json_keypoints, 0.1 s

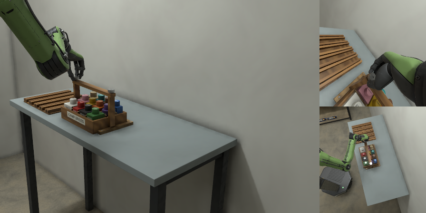R 479 -391 179, -5 -14 -99, 82 -58 3, 20, tips 15 27 124, 24 61 125, 6 64 125, -10 40 65. Base. Camera -1087 -492 557, 93 -18 -32, -17 -98 4
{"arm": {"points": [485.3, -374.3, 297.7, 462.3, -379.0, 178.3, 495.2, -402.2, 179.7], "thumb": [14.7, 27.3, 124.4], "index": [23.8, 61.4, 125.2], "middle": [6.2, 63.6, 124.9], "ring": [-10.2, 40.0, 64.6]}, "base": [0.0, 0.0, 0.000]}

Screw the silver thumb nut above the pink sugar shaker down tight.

{"arm": {"points": [475.7, -396.4, 298.6, 472.0, -382.8, 178.8, 485.4, -403.0, 178.5], "thumb": [16.7, 43.5, 119.6], "index": [22.9, 55.2, 123.1], "middle": [6.1, 56.9, 122.1], "ring": [-10.2, 40.0, 61.6]}, "base": [0.1, 0.0, 0.000]}
